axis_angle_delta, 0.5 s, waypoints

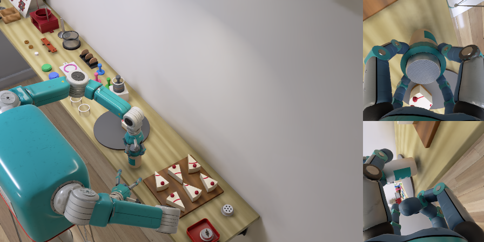R 347 -78 61, 76 45 -47, -65 45 -62, 30, tips 0 -63 124, -15 0 88, 0 -20 70, -74 0 123. L 460 32 123, 0 1 -100, -96 -28 0, 59, tips 0 36 123, 36 0 123, 0 -37 123, -37 0 123. Camera -253 -1000 1626, 48 50 -72, 76 -64 6

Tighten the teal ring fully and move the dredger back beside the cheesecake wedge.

right position: 0.0 0.0 0.0; gripper: 3.1; thumb: 0.0 0.0 0.0; index: -0.6 0.0 -1.5; middle: 0.0 0.2 0.9; ring: -0.1 0.0 0.0
left position: 0.3 -3.6 -0.3; rotation: -0.01 -0.01 1.00 22.4; gripper: 4.4; thumb: 0.0 -2.1 -0.7; index: -3.3 -0.4 -1.4; middle: 0.0 3.3 -1.4; ring: 3.3 -0.4 -1.4
